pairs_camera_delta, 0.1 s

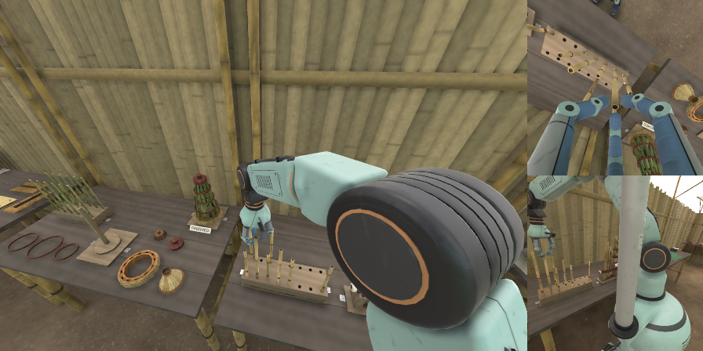R -27 208 602, -1 83 56, -98 -11 16, 23, tips 0 -19 147, 17 10 147, -17 10 147. Base. Head 11 34. Camera 854, 0 -83 -56

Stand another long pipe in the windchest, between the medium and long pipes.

position x=+1 y=+6 z=+5 grip=-10 thumb thumb_x=+0 thumb_y=+6 thumb_z=+0 index index_x=-5 index_y=-3 index_z=+0 middle middle_x=+5 middle_y=-3 middle_z=+0
